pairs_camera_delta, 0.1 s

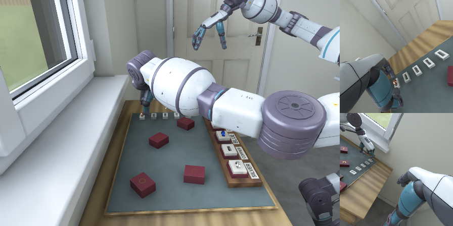R 203 -336 1108, 2 90 44, -100 4 -4, 119, tips 21 -14 152, 30 130 154, 6 130 155. L -98 -11 912, -11 87 48, 8 49 -87, 17, tips 24 -32 133, 26 -84 135, 9 -54 93. Base. Camera 452, -1 -90 -44

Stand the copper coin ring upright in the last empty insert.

R: position x=+0 y=+0 z=+0 rotation rx=-0.1 ry=-0.1 rz=+0.1 thumb thumb_x=+0 thumb_y=+0 thumb_z=+0 index index_x=+0 index_y=+0 index_z=+0 | L: position x=-22 y=-1 z=+28 rotation rx=+0.0 ry=-1.1 rz=+0.8 grip=-1 thumb thumb_x=+0 thumb_y=-1 thumb_z=+0 index index_x=+0 index_y=+0 index_z=+0 middle middle_x=-1 middle_y=+0 middle_z=+0 | base forward=+0 left=+0 turn_left=+0.0
